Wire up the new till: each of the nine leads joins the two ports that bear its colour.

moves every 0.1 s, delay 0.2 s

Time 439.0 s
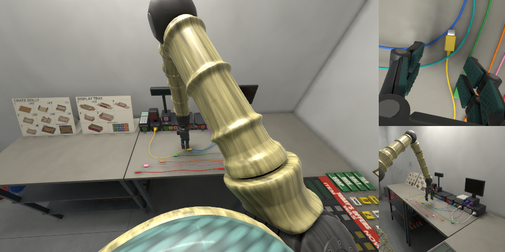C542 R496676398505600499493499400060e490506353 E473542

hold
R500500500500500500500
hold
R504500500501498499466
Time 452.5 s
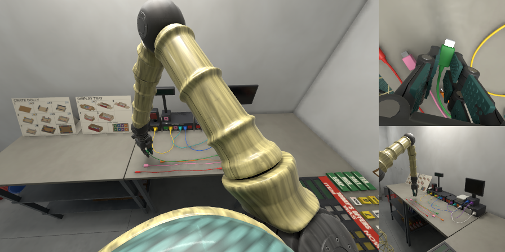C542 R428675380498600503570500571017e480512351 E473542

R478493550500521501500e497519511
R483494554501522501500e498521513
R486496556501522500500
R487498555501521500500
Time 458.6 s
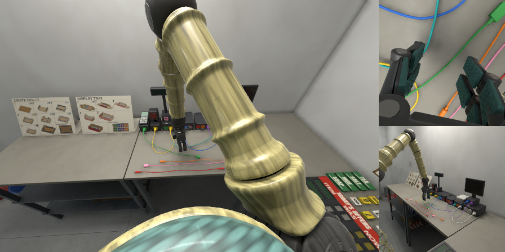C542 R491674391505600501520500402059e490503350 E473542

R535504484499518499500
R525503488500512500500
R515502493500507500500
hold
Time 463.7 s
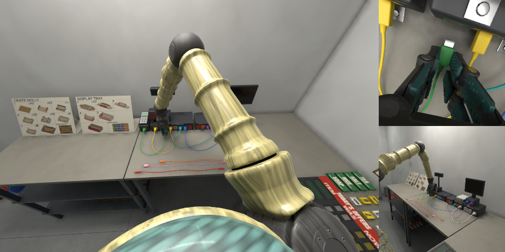C542 R453680432500600505600499505017e498528370 E473542

R500500504
R500500509
R500500510
R499500509
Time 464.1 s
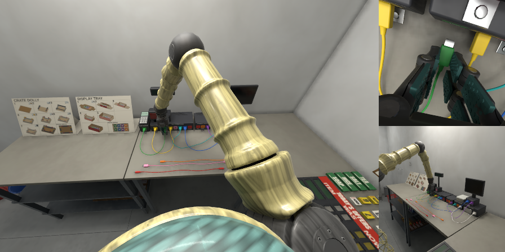C542 R453680433500600505600499505017e498528370 E473542

R499499508
R499500506
R500500506
R500500506
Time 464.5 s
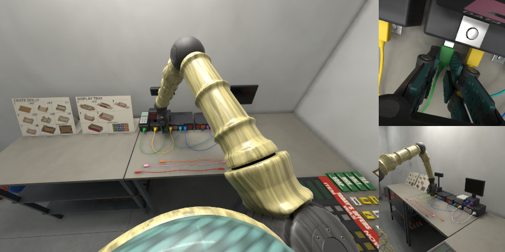C542 R453680437501600504600499505017e499531372 E473542

R500500508
R500500510
R500500511
R500500512
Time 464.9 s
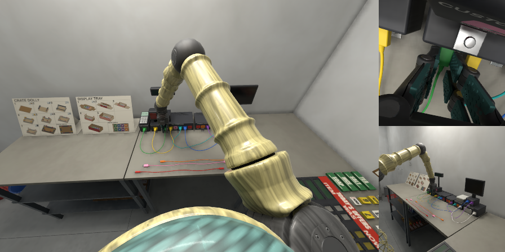C542 R452680439501600503600499505017e499532373 E473542

hold
R500500507
R500500503
R500500498
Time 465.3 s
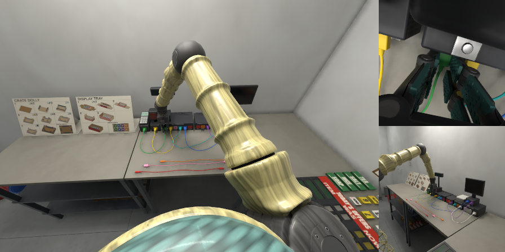C542 R452680441501600503600499505017e500533374 E473542

R501500497
hold
hold
R501499497499500499510
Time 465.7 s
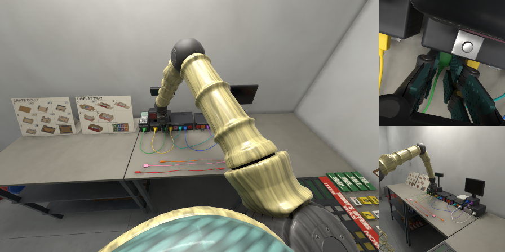C542 R452680439500600505600500505017e499532372 E473542

hold
hold
hold
R500497496
R500491490
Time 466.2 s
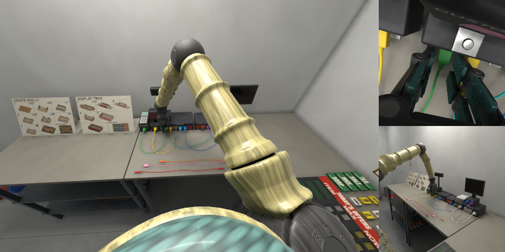C542 R453680439501600504600499505027e499532372 E473542

R505484482500502500500
R515479474500504500500
R529483471500508500505
R544491473500515500500
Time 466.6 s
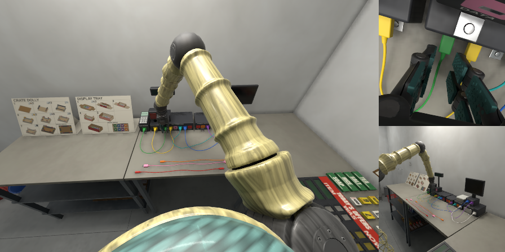C542 R454676435501600504600499504027e499526370 E473542

R553498476500519500509
R556501478499519500500
R556501478499519500504
R556500478500520500500e521484497
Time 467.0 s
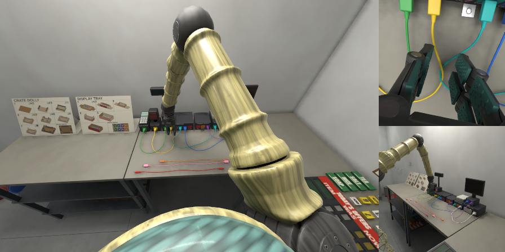C542 R474672422502600505598499480036e506510364 E473542

R557500477500520499504
R556501477499519499500
R555501477499519500504
R556501478500520500500
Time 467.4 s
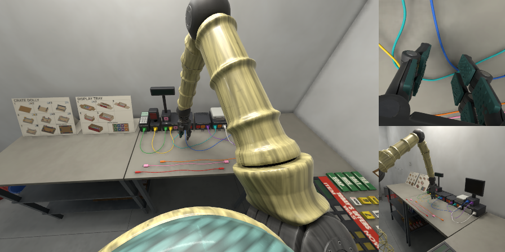C542 R496672413502600504589500455045e513505363 E473542

R557502478500520499504
R556502478499519499500
R555503478499519499504
R556503477500519499500
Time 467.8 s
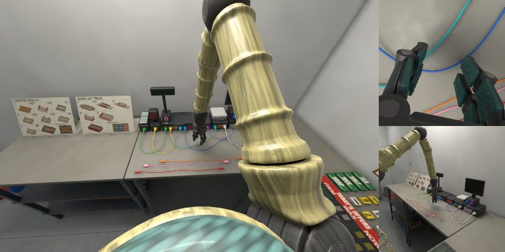C542 R524673402504600503569500428053e527500363 E473542

R555503477500519500503
R556503477500519500500
R556503478500519499500
R555502478499519499500
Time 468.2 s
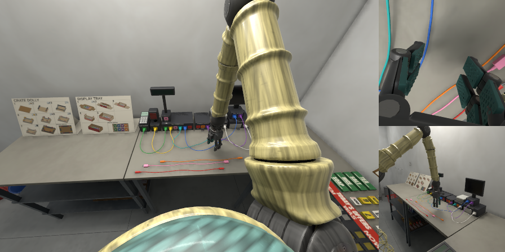C542 R546674393504600502548500413061e540499363 E473542

R552502479499518499500
R548502481500517499500
R538502484500514499500
R526502489500509499500
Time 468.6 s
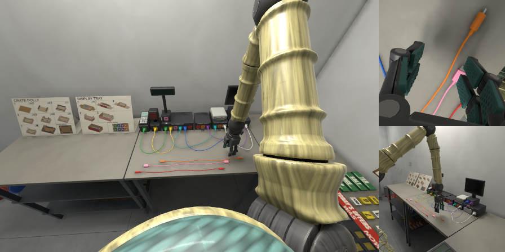C542 R572675382505600500518499402060e562499363 E473542

R514501494500505499500
R505500498
hold
hold
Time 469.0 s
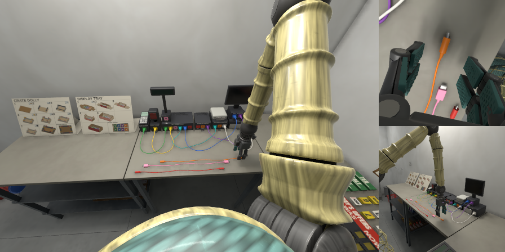C542 R583676378505600499505499400060e568499362 E473542

R501507500500500500461
R502514501
R502521501
R500523501
